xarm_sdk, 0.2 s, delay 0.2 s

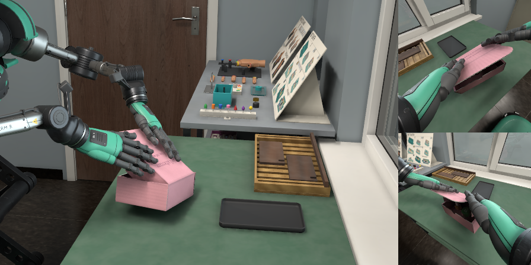R 437 -87 134, -10 57 -82, 98 17 0, 29, tips 56 104 74, 27 143 97, 5 154 102, -27 146 95, -40 122 85. L 473 48 102, -27 -37 -89, -94 31 15, 32, tips 55 -104 74, 27 -145 95, 3 -157 97, -25 -142 100, -40 -120 88. Base. Camera 738 -1159 603, -8 94 -34, 100 9 2
right.set_servo_cartesian([436.5, -87.0, 134.1, -179.8, -35.4, 99.8])
right.set_gripper_position(260)
right.move_thumb(55.7, 104.2, 73.5)
right.move_index(26.6, 143.5, 96.8)
right.move_middle(4.6, 153.7, 101.9)
right.move_ring(-26.5, 145.6, 95.4)
right.move_little(-39.6, 122.1, 85.2)
left.set_servo_cartesian([473.1, 47.7, 101.8, 170.2, -25.5, -104.2])
left.set_gripper_position(285)
left.move_thumb(55.2, -103.6, 74.3)
left.move_index(27.2, -144.7, 95.1)
left.move_middle(3.2, -156.9, 96.9)
left.move_ring(-25.2, -142.1, 99.5)
left.move_little(-39.6, -120.5, 88.4)
base.move(0.0, 0.0, 0.0)

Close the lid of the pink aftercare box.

right.set_servo_cartesian([396.6, -61.2, 215.9, -152.2, -39.9, 104.8])
right.set_gripper_position(259)
right.move_thumb(55.7, 104.2, 74.5)
right.move_index(26.7, 142.8, 97.3)
right.move_middle(4.5, 153.7, 101.5)
right.move_ring(-10.3, 141.9, 101.1)
left.set_servo_cartesian([511.9, 22.6, 71.1, 176.4, -29.4, -126.2])
left.set_gripper_position(259)
left.move_thumb(55.3, -103.6, 74.3)
left.move_index(27.2, -143.2, 96.7)
left.move_middle(4.9, -150.9, 104.4)
left.move_ring(-12.0, -146.6, 95.7)
left.move_little(-40.2, -122.7, 85.1)
base.move(-0.1, 0.0, 0.0)
